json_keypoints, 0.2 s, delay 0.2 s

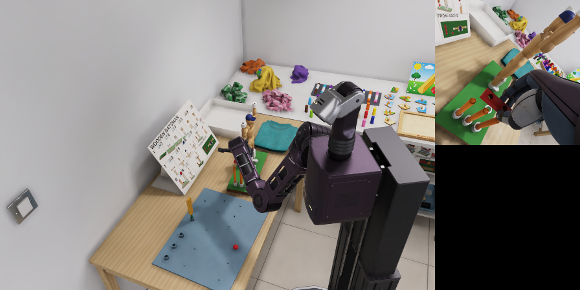R 264 -510 180, 0 -1 -100, -41 -91 1, 11, tips 12 27 104, 20 50 105, 4 50 105, -8 35 47, -18 35 43. Base. Camera 392 758 1335, -1 -77 -63, -99 8 -8
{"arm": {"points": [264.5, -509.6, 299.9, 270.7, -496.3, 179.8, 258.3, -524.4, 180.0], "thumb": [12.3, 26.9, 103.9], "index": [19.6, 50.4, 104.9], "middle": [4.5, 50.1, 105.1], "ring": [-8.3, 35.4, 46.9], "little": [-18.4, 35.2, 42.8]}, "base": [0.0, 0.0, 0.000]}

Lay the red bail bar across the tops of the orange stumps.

{"arm": {"points": [279.8, -512.2, 281.1, 280.7, -504.7, 160.9, 273.7, -523.4, 161.3], "thumb": [13.7, 45.8, 96.9], "index": [18.0, 40.8, 101.2], "middle": [4.2, 39.7, 100.0], "ring": [-8.3, 35.5, 46.6], "little": [-18.1, 35.3, 43.0]}, "base": [-0.1, -0.1, 0.000]}
